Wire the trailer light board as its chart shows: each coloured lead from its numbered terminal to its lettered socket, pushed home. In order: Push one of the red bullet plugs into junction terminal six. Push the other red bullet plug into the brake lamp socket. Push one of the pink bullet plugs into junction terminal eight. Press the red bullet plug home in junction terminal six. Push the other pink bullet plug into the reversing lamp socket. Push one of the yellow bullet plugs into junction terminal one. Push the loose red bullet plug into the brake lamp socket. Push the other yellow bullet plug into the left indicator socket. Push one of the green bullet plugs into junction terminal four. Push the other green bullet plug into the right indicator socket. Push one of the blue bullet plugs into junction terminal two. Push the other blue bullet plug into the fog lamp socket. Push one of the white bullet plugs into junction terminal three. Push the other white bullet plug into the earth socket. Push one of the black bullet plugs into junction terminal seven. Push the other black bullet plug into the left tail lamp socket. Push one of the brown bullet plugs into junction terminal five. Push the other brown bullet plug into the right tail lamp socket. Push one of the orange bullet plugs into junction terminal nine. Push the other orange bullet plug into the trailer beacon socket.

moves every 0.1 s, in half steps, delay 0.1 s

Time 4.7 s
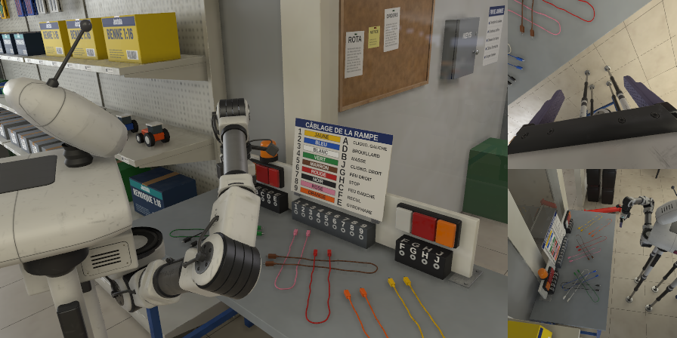C520 R486605480500600499537499407110e482590401

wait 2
R499500501
R495500506503498500500
R492498509506496500500e512510505
R491498513507494501500e517514508
R487496518510492501500e520516510
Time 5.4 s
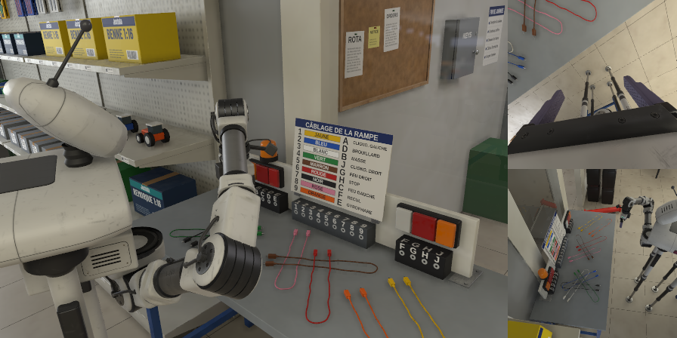C520 R485605481500600502539501408110e484592402

R481496521511492499500e525518511
R477494523513490501500e529522515
R476494524514490502500e532526518
R472494526517488505500e534530522
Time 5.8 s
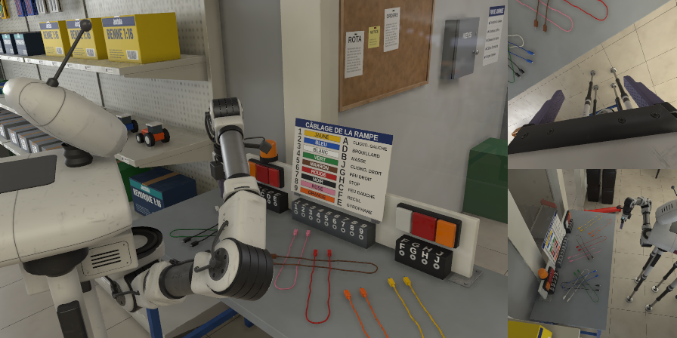C520 R481604485500600508544508410110e488595404

R466492526520486505500e537534525
R463490526520486505500e541538529
R460488526522484506500e543540536
R456488525525482509500e545546540
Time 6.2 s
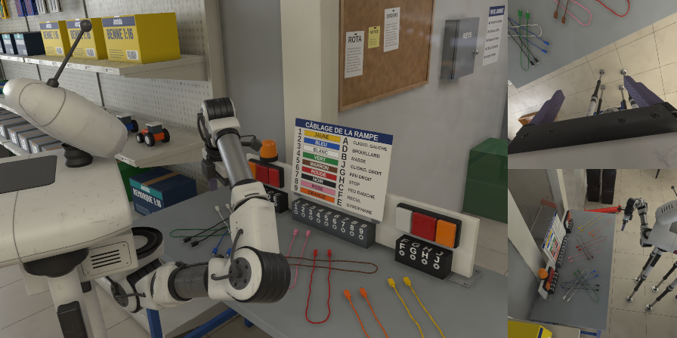C520 R475602490496598521551520417110e495601409

R453486522525482511500e547550547
R450484517526482513500e545552551
R447484514526480516500e546556563
R445484510527480518500e545562567
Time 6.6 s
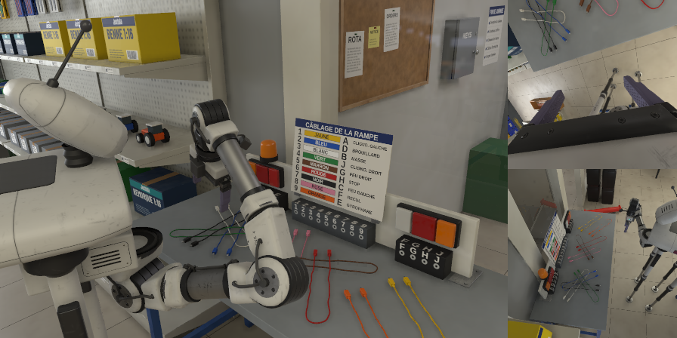C520 R465599495486592537559538428110e504611418

R447484506527478521500e541564574
R448484499527478524500e536568577
R447484493526476525500e530568586
R450484487524474527500e524568591
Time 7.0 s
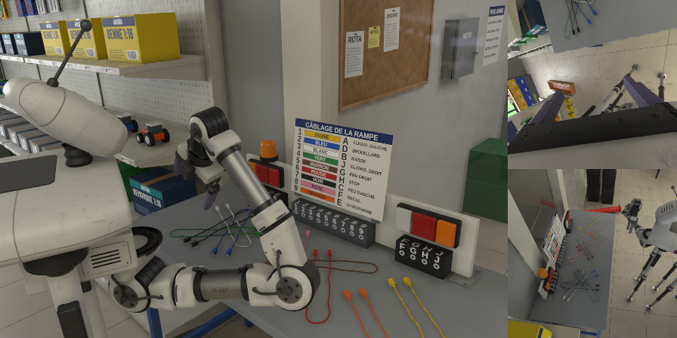C520 R454596496467580550562558447110e513623433

R452484481524470527500
R455484476524464524500e510564603
R456484469525458517500e505556620
R457490464526452510500e496542625
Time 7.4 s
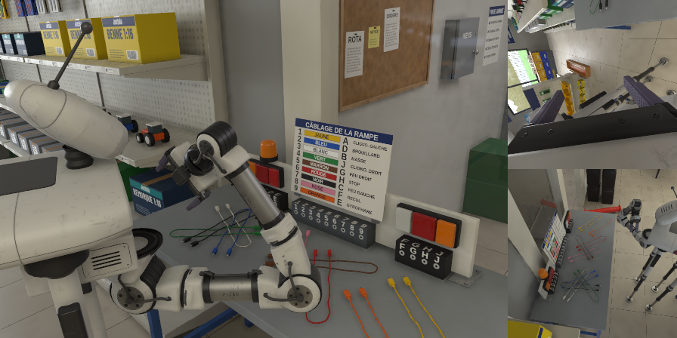C520 R444592492443563553558576471110e516637450

R462492458531444501500e489532611
R467492449538436494500e482520616
R473496443546430487500e474508619
R478500440553426483500e468498617
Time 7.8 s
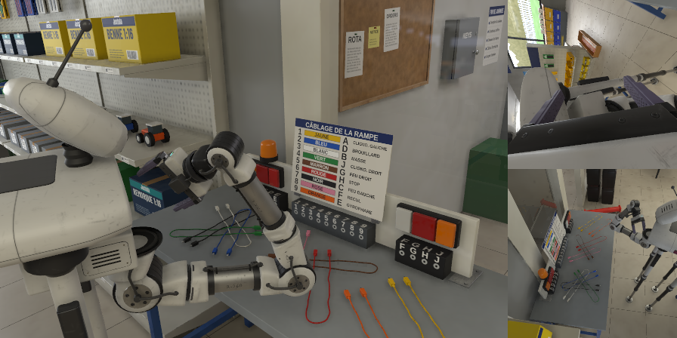C520 R436590484424551540559580512110e514644474

R487504440559424483500e460490614
R496508438563422484500e451484615
R505512440563420487500
R515514444562420491500
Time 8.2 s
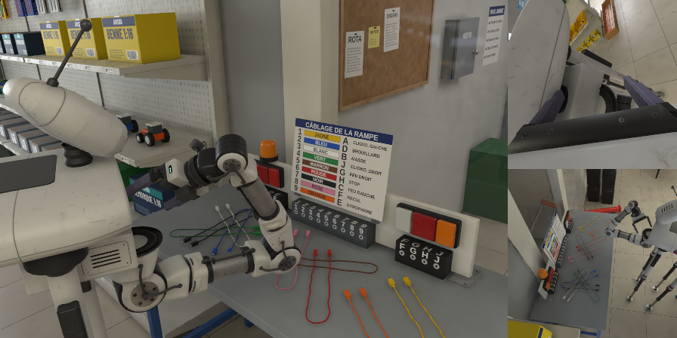C520 R433591471414548517545557569110e506643498

R521512446558422495500e425470605
R528510447551428497500e417456602
R532504449538434499500e408440594
R539494447524440500500e401428586
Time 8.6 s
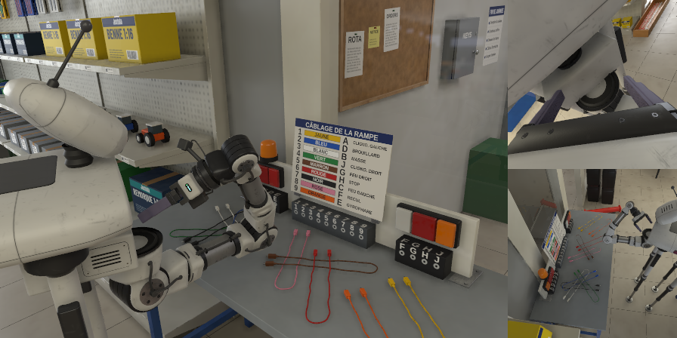C520 R437593460414550490500521598110e492637519

R543484442508446500500e393418578
R549474436492450500500e385412566
R557460427473446506500e378422555
R572446419455440511500e375440547
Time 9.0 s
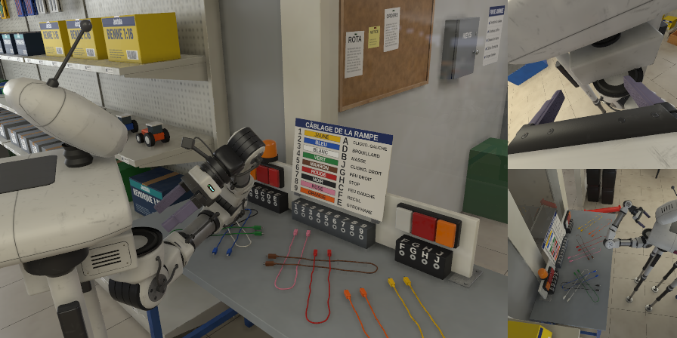C520 R447589446424549457458514590110e464618537

R591436425444432514500e384466536
R607430443441428515500e397486529
R620428468443426516500e406502524
R630432495446426516500e410508519
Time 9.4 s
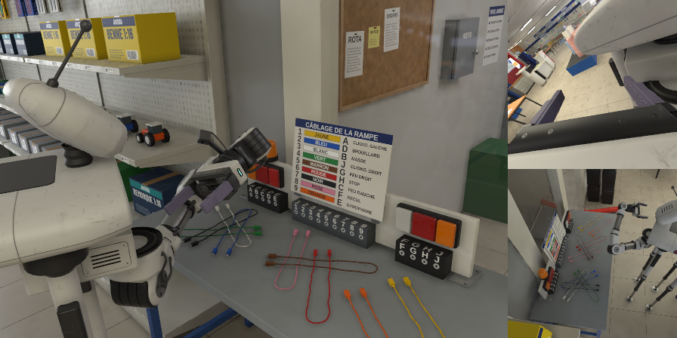C520 R463578434446523419426533558110e448614542

R639442522448424516500e413516516
R644452546453422514500e417518512
R646464571458420514500e420522509
R643478595464420513500e421518504
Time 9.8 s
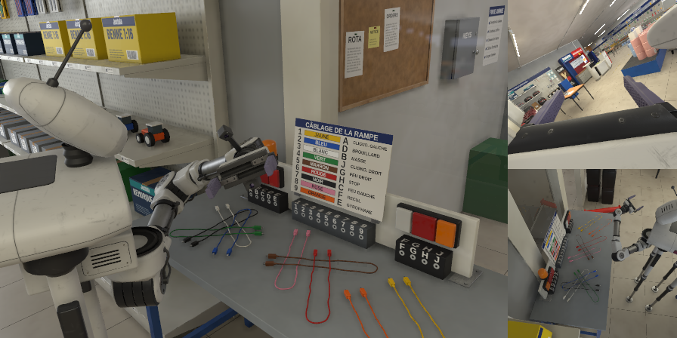C520 R494566439501483401406533493110e427617546

R634494617468420515500e418518502
R624512635473420516500e420512496
R610528650476420518500e423514493
R593542660481422521500
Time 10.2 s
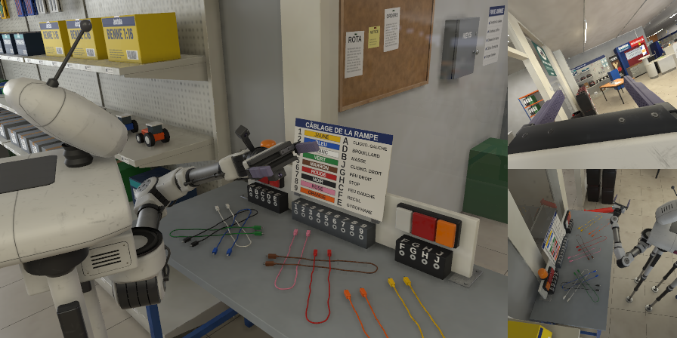C520 R518565459548467419419519444110e415620545

R572554666484424524500
R552566670486428525500
R534576669487430526500
R515584663490434529500e441512482
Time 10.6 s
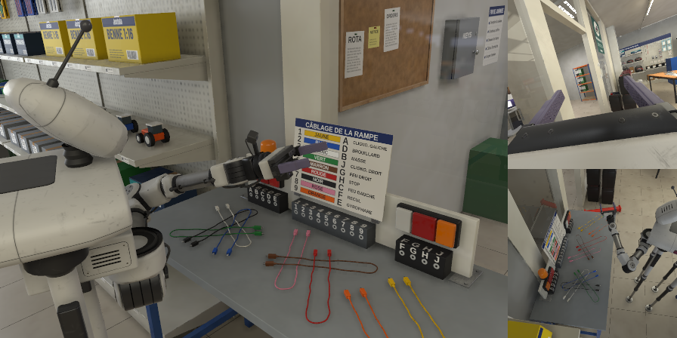C520 R533576493586470459457500410110e401623543

R497590656492438530500
R483596645493442532500
R469596636493446532500e449504479
R457594623493452532500e455506478
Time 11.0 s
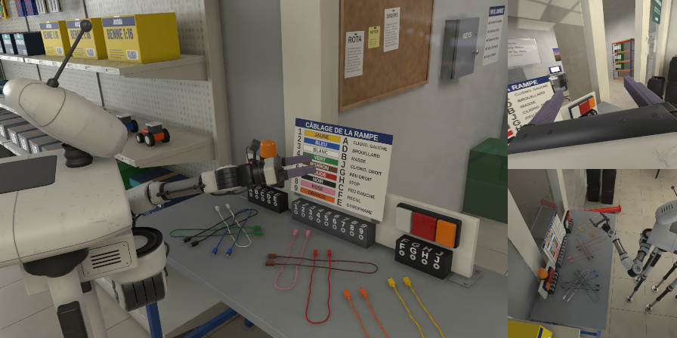C520 R534594525599488502501490401110e389626539

R448592612493456532500e458506478
R440590600493458532500e461504478
R437586586493462532500e466508481
R435580573493466529500e466508481
